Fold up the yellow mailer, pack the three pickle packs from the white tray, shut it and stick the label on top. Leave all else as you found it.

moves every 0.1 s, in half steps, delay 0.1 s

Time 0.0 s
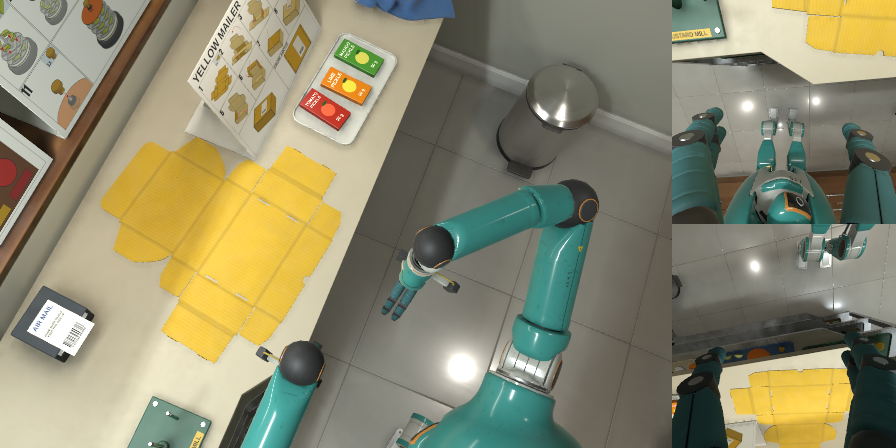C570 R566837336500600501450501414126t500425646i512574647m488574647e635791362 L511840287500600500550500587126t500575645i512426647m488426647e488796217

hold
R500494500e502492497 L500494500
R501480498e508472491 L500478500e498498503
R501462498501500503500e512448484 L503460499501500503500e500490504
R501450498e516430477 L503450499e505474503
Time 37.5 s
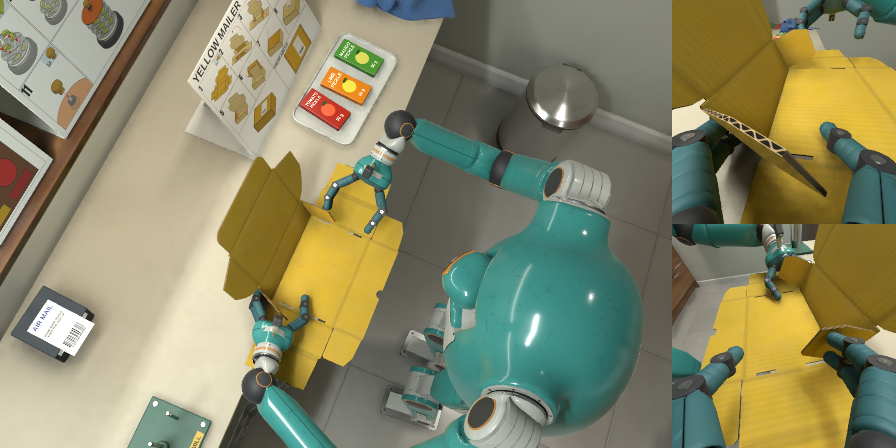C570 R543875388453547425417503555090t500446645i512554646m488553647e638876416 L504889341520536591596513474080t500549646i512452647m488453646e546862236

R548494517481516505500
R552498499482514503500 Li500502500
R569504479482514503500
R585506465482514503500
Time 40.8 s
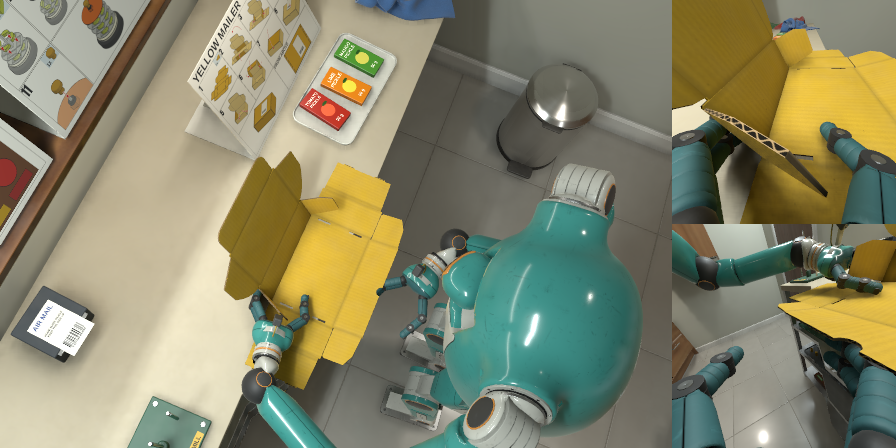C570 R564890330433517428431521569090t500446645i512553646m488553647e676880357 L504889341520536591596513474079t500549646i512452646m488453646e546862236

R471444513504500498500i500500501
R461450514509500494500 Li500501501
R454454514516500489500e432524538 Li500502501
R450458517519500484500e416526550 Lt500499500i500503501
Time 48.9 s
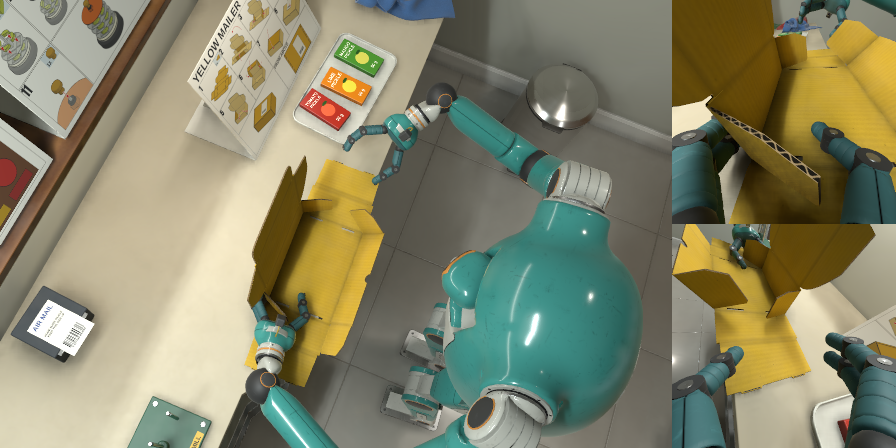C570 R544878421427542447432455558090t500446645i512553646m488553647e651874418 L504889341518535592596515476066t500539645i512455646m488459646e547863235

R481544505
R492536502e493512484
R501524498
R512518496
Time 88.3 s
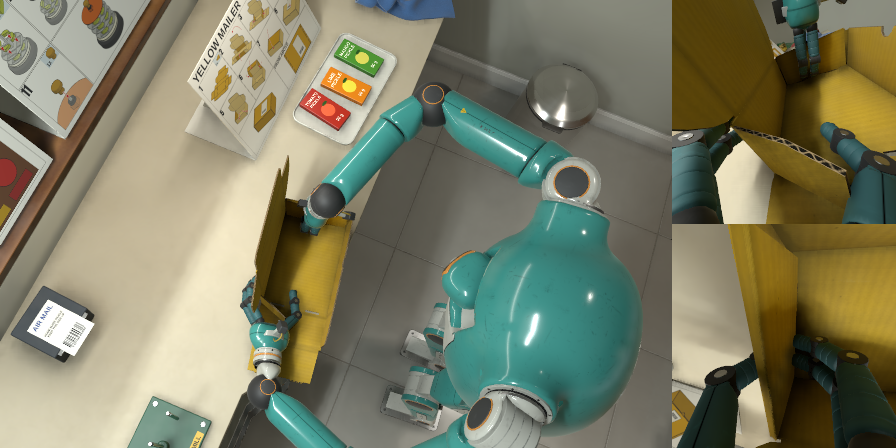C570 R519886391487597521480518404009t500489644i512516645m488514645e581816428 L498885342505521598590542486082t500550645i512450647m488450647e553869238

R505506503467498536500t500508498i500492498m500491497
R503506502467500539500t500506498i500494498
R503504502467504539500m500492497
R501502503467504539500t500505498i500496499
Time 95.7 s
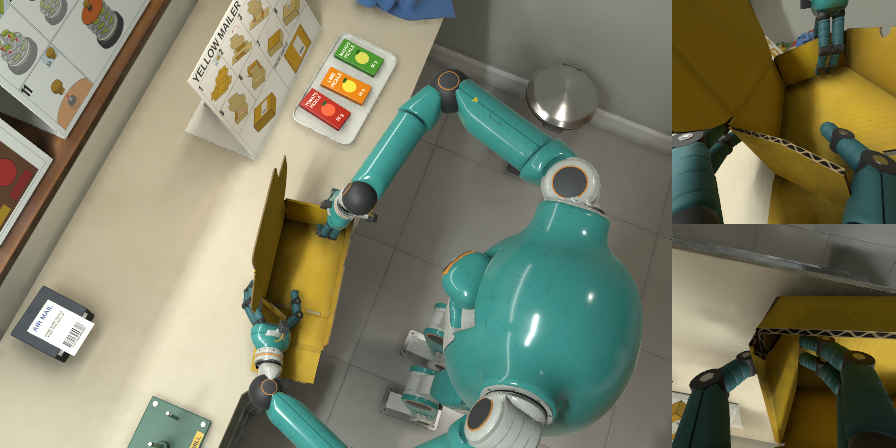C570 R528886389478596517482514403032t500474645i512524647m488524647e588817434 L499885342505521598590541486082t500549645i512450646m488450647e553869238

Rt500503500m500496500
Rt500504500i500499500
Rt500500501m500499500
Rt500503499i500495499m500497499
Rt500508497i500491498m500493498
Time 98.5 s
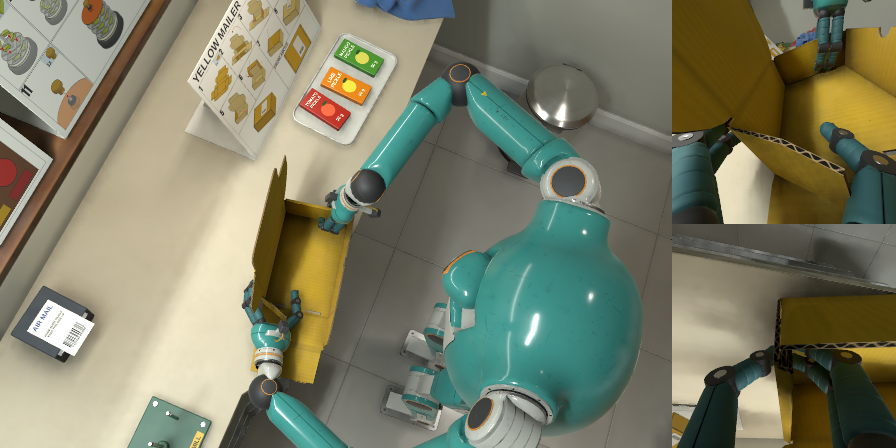C570 R529887390469595502481496402003t500490643i512511645m488511645e597819441 L499885342506521597590541486082t500549645i512450647m488450647e553869238

R499502502477500514500m500487494
R499502502485500510500
R498502499
Rt500514494m500485493
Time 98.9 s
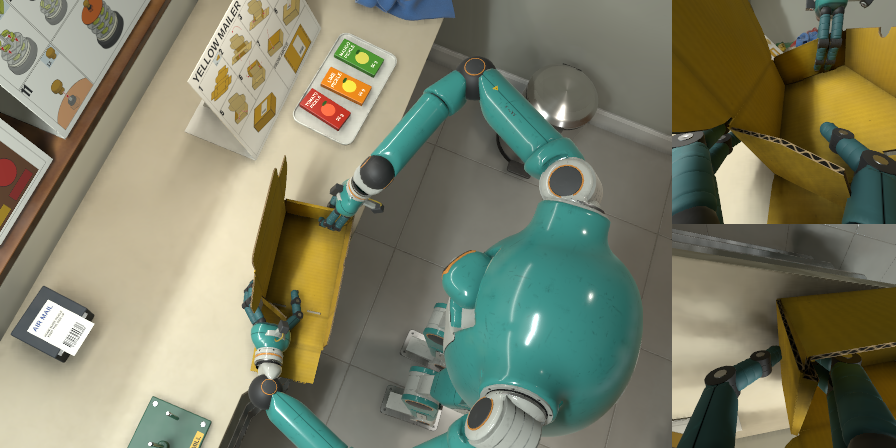C570 R529887390462592492482484403003t500491642i512511645m488511646e604821445 L499885342506522597590541486082t500549645i512450646m488450647e553869238

hold
L507534497494502506500t500528495i500498500m500498500
L508522495488494497500
L510510492481486489500t500530494i500497500m500497500e494478459
L512498488479482480500t500530494e490468452
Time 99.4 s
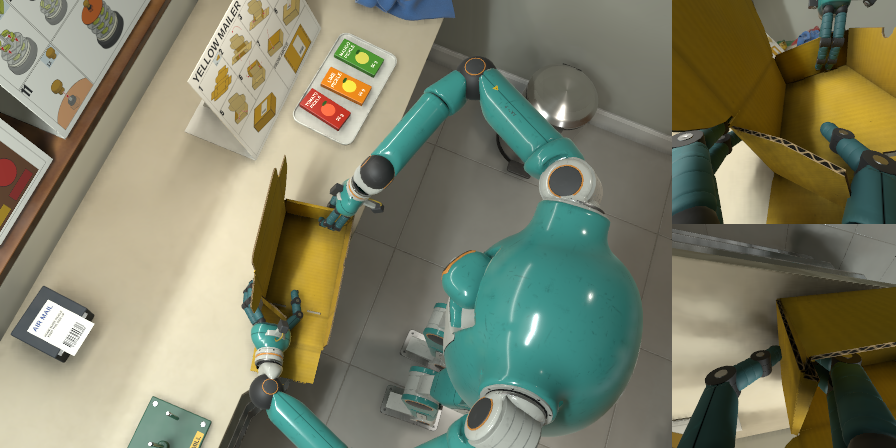C570 R529887390462592492482484403003t500491642i512511645m488512646e604821445 L499885342502526597592536488088t500554645i512449647m488449647e553866234

L511492481480484479500t500522494e488464455
Rm500484492 L500488465486494477500t500508497e484464465
L489490444488506474500t500482505i500501500m500501500
L483496424487516471500t500477506i500504500m500503500
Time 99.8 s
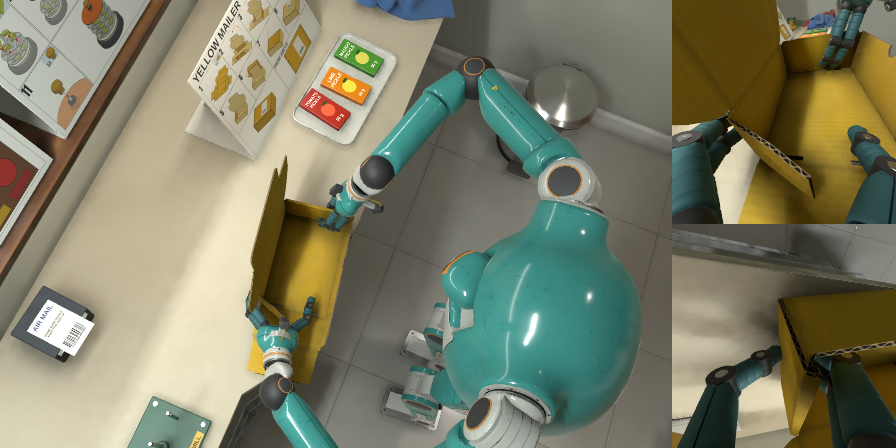C570 R528887390462592492482484403003t500491642i512512646m488512646e604821445 L500883336501537593598518492113t500578640i512447647m488447647e549859225

L486494412489518472500t500483504i500503500
L503494422493514481500t500488501i500501500m500501500
L520496440496508491500t500494501i500505500m500505500
L532496451t500500501i500503500m500503500
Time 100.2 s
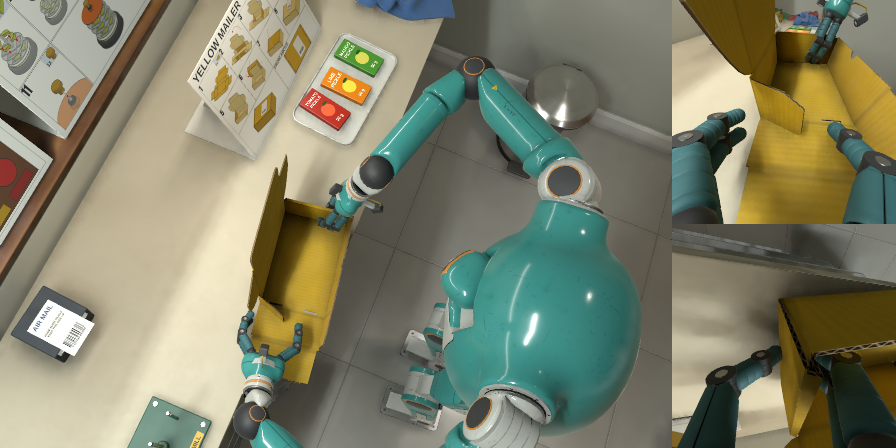C570 R528887390462592492482484403003t500491642i512512646m488512646e604821445 L500881317517542589598501481086t500554646i512451647m488450647e548853219

L534492460499500497500t500494500i500505500m500505500
L528486473498498499500t500498500i500502500m500502500
L523482486498494499500t500491500i500507500m500507500
L519472495498490499500t500496500i500505500m500505500
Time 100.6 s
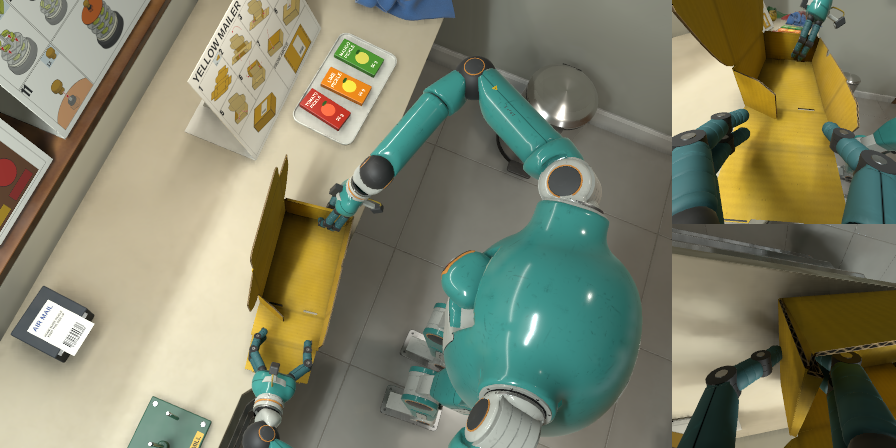C570 R528887390462592492482484403003t500491642i512512646m488512646e604821445 L505878311516543589598500482080t500551646i512455646m488454647e554850211

Rt500513494m500483491 L519462500496490500500t500492499i500505500m500505500
L517454506496490500500t500500499i500502500m500501500
L517452510497488501500t500494500i500507500m500507500e499462474
L518456513497488501500t500496500i500505500m500505500
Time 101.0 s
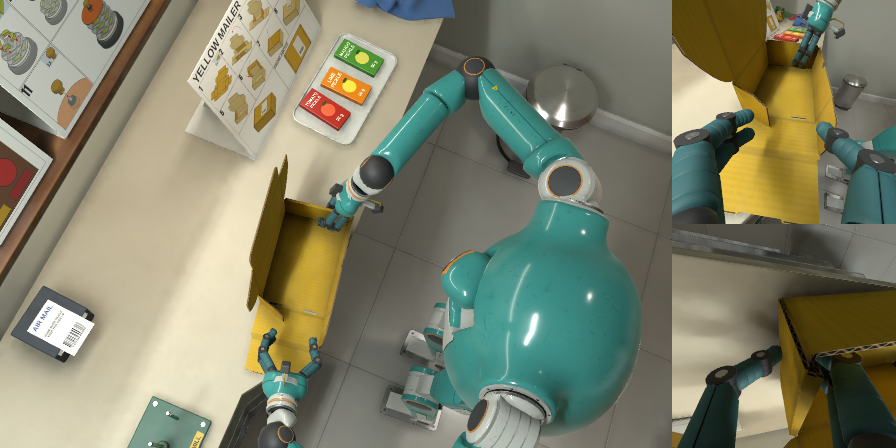C570 R528887390462592492482484403003t500491642i512512646m488512646e604821445 L509869312509545589600500490069t500545645i512460647m488459647e555843205

L518464513498490499500t500491500i500505500m500505500
L515472518498490499500t500495500i500504500m500504500
L513482524497488498500t500495500i500505500m500505500
L511488532498488496500t500495500i500505500m500505500
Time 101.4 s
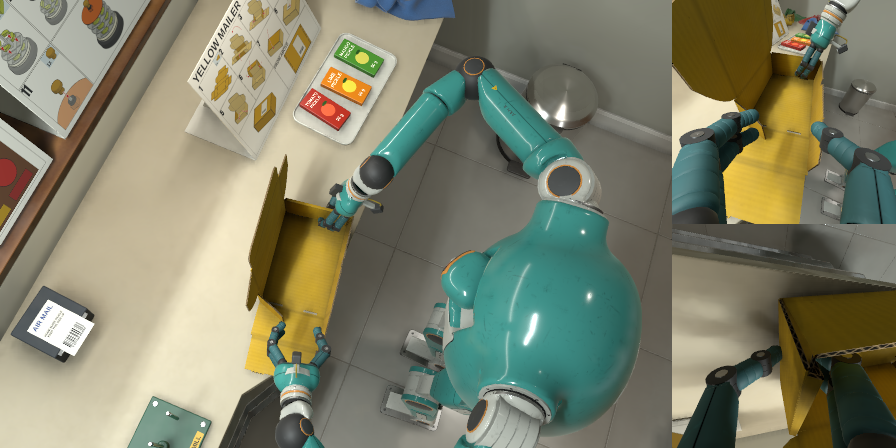C570 R528887390462592492482484403003t500491643i512512646m488512646e604821445 L512862315501547588600500499055t500538645i512466647m488465647e553836202

L508490540499488497500t500495500i500505500m500505500
L508492549499488497500t500495500i500504500m500505500
L506492555499490497500t500495500i500505500m500505500
L507492562499488497500t500495500i500505500m500505500
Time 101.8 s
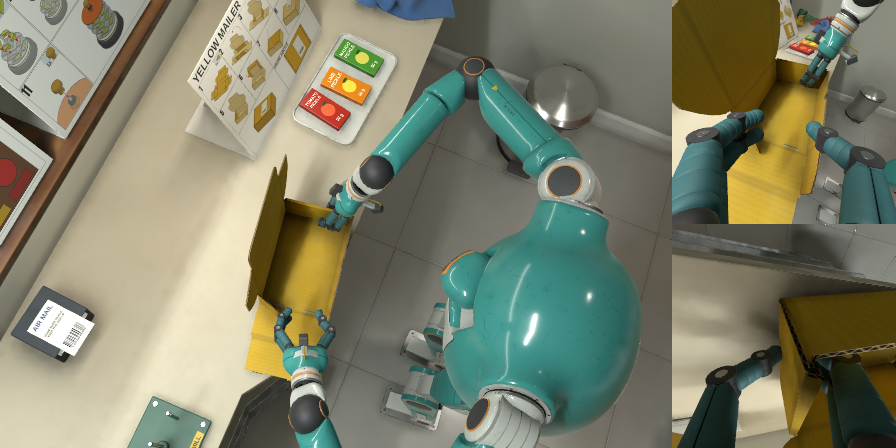C570 R528887390462592492482484403003t500491643i512512646m488512646e604821445 L514859325495548588600498508043t500532646i512471647m488471647e547836207

L506494567498488499500t500495500i500505500m500505500
L504494570497488498500t500495500i500504500m500505500
Rt500512494m500482490 L504496570498488496500t500495500i500505500m500505500
L504498570499488497500t500495500i500504500m500505500
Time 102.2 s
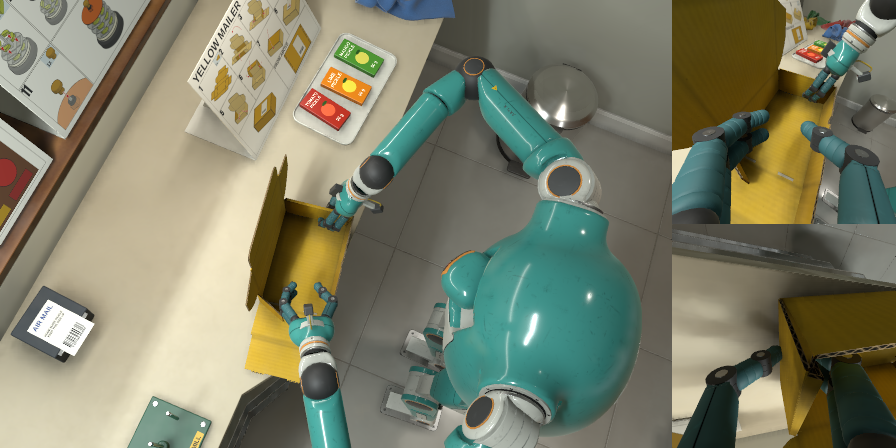C570 R528887390463592492482484403003t500491642i512512646m488511646e604821445 L515858342487550586598496517030t500525646i512478647m488478647e540843220

L502500569499488497500t500495500i500505500m500505500
L500500573499488497500t500495500i500504500m500504500
L499502579499488497500t500495500i500505500m500505500
L499504583501488498500t500495500i500505500m500505500
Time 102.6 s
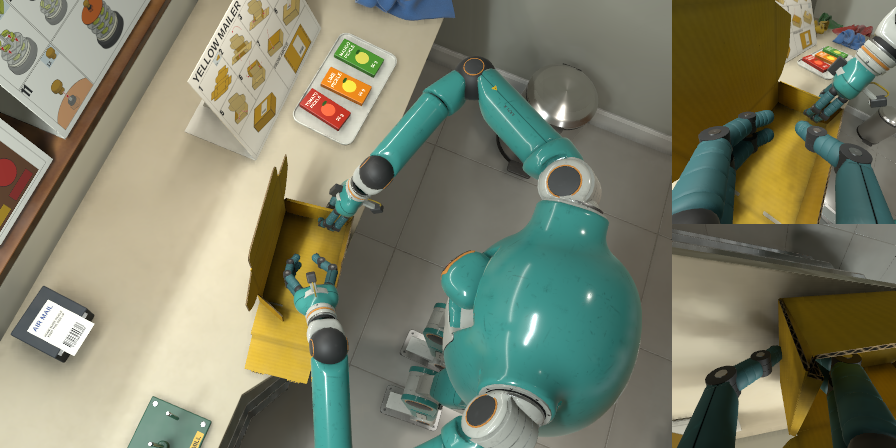C570 R528887390463592492482484403003t500491642i512512646m488511646e604821445 L515858356482550585597494524020t500520645i512482647m488482647e536852238

L496504587501490498500t500497499i500502499m500502499
L494506587501490498500t500490496i500507497m500508497
L493508585500488496500t500495500i500505500m500505500
L497510578500490496500t500498501i500502501m500503501e503508584
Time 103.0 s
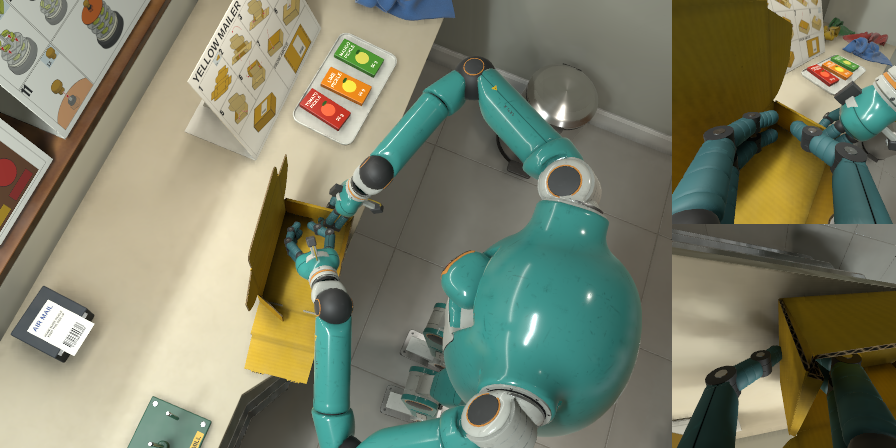C570 R528887390463592492482484403003t500491642i512512646m488511646e604821445 L514859374476550583594492532006t500512643i512488645m488489645e535858259

L496510572501492498500t500500502i500502501m500502501e505504573
L496516565502494501500t500497501i500504501m500504501e508504561
Rt500511495 L497524555t500496500m500505500
L497516531t500495500i500505500m500505500
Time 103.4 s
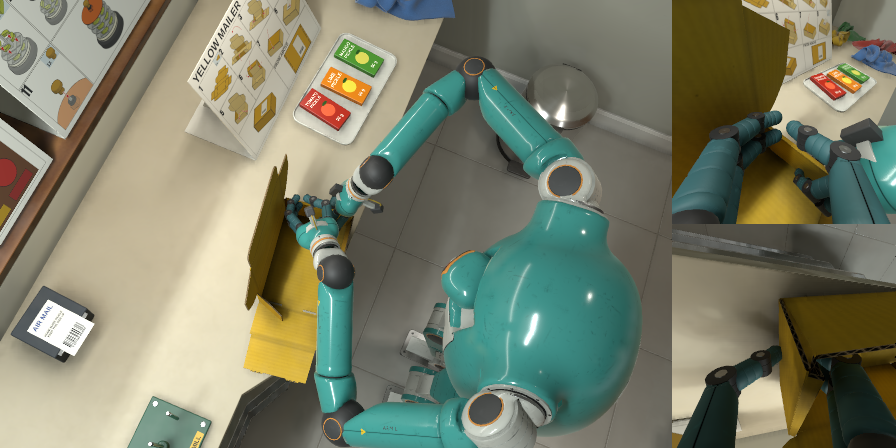C570 R528887390463592492482484403003t500491642i512512646m488511646e604821445 L513863391472550582592491537000t500509645i512492647m488493647e536858272

L501506510500500500500t500496499i500503499m500503499
Lt500490495i500508496m500508496
Lt500483491i500514493m500514493
Lt500483490i500514493m500514493
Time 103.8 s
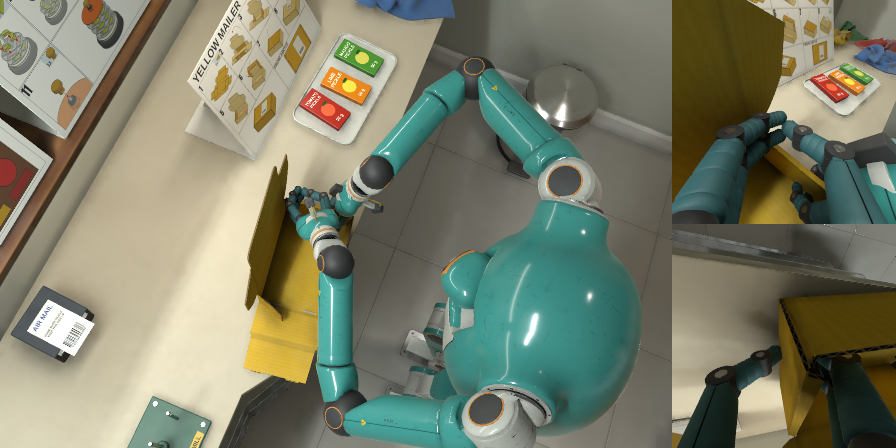C570 R528887390463592492482484403003t500491642i512512645m488511646e604821445 L513863392472550582592491537000t500504644i512496645m488497646e536858274

Lt500491496i500508497m500508497
Lt500498499i500502499m500503499
Lt500502501i500499501m500499501
L500498500t500501500
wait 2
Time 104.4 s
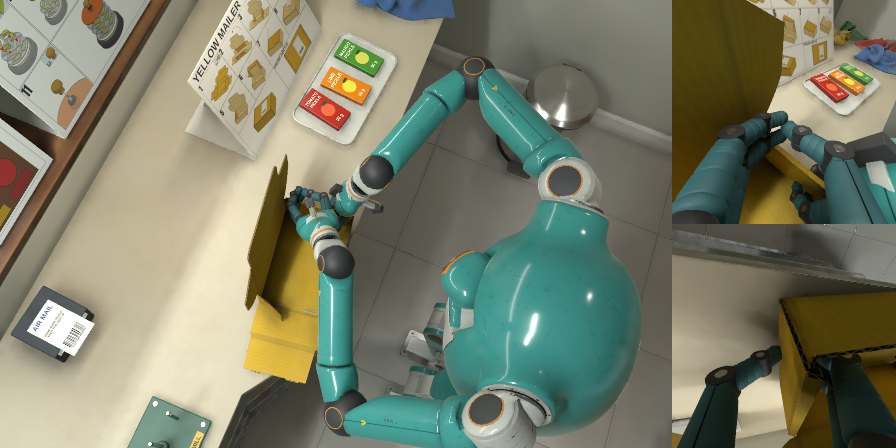C570 R528887390463592492482484403003t500491642i512512645m488511646e604821445 L513863392472550582592491537000t500505644i512496646m488496646e536858274

hold
L495514497
L490526494
L491530495m500501500
Rt500511496m500482490 L498524499t500499500m500502499
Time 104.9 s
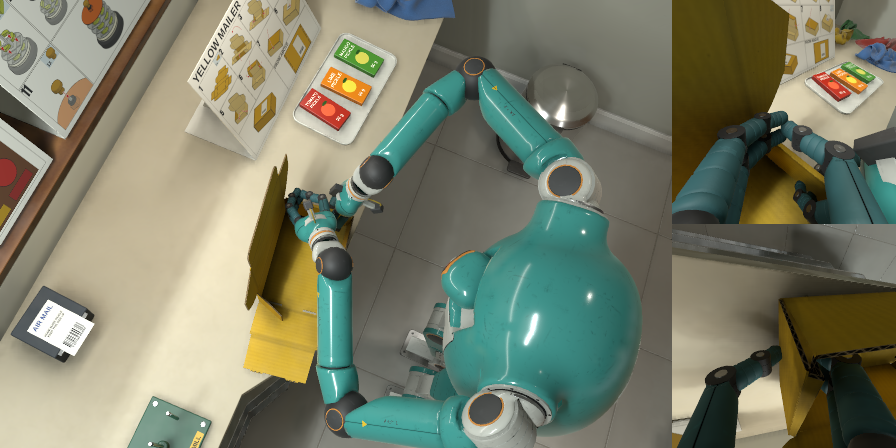C570 R528887390463592492482484403003t500491642i512512645m488511646e604821445 L512866391472550582593491537000t500505644i512496646m488496646e537860272

L502518501
L502516501
L501520498
L501522498
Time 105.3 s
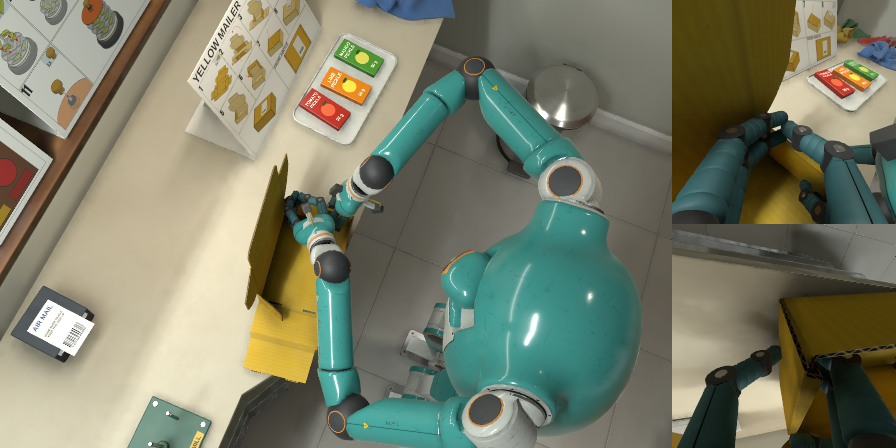C570 R528887390463592492482484403003t500491643i512511645m488511646e604821445 L511869391472549583593491537000t500505645i512496646m488497646e538861272

L503524499m500501500
hold
hold
R500506500503500499500t500509496i500489495 L503526499
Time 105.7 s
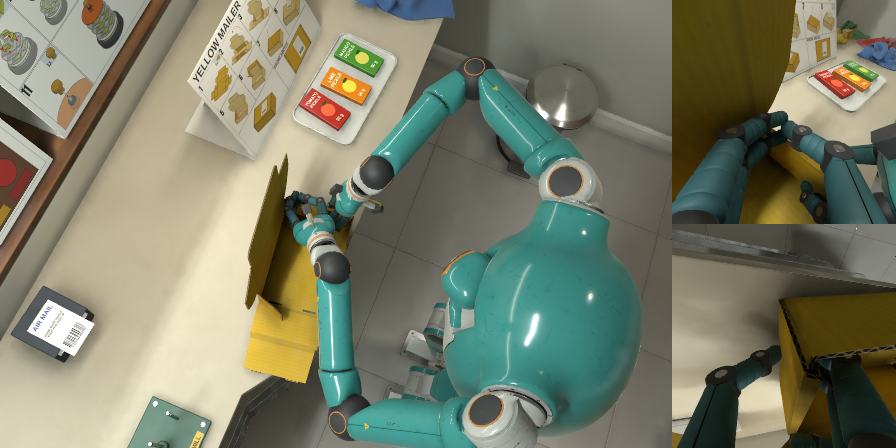C570 R528887390463592492482484403003t500491643i512511645m488511646e604821445 L511869391472548583593492537000t500505645i512496646m488498645e539861272

R498510499505500499500t500507498i500491496m500484491 L503528499
R498514499507500500500t500505499i500493497m500486492 L503530499
R500514500507500500500t500504499i500495498m500488493 Li500501499
R499514502507500497500i500497499m500490495 L503530499
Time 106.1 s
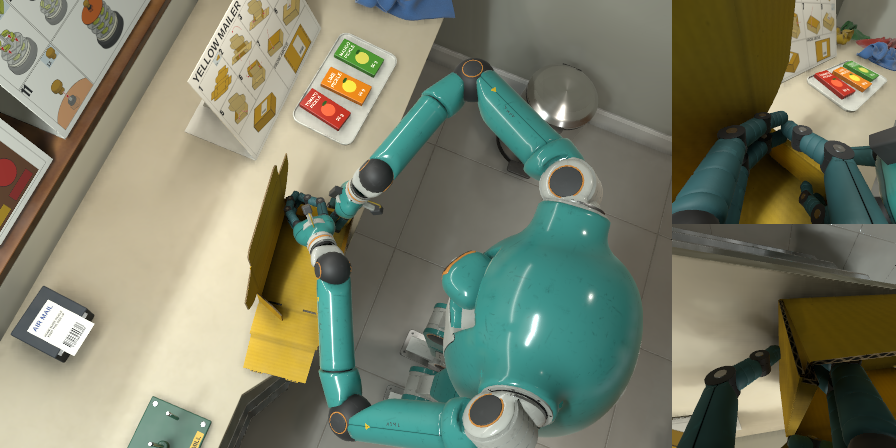C570 R528888389462593496482489402004t500489644i512511644m488510644e602821444 L511869391471548583593492537000t500505645i512496646m488497645e539861272

R501514503507500497500t500505499i500498500m500492496 L502532501m500500501
R501514503505500499500t500505499i500499501m500493497 Li500501500
hold
Rt500506498i500500501m500494497
